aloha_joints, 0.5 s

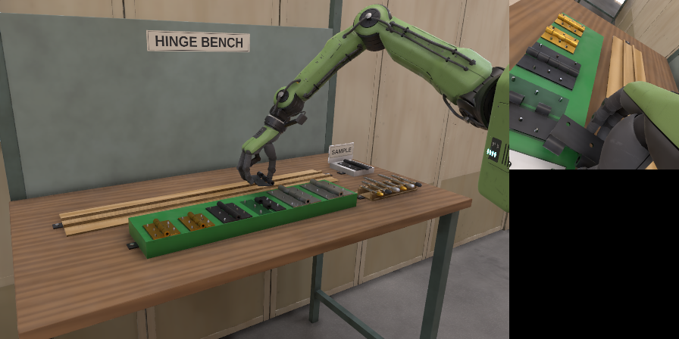R joints -46 135 91 18 119, 548 -375 84, -9 0 -100, 92 38 -8, 41, tips 16 19 124, 24 75 125, 6 75 125, -10 43 56. Torso joints 652. Base. Camera 530 687 431, 3 -96 -29, -100 -4 2
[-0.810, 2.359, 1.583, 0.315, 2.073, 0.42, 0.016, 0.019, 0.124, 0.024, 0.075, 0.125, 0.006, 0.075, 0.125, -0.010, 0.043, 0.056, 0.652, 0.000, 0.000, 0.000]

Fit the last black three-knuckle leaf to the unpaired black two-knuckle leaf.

[-0.813, 2.361, 1.579, 0.316, 2.075, 0.27, 0.016, 0.030, 0.122, 0.023, 0.069, 0.124, 0.006, 0.071, 0.124, -0.010, 0.043, 0.056, 0.652, -0.051, -0.005, 0.193]
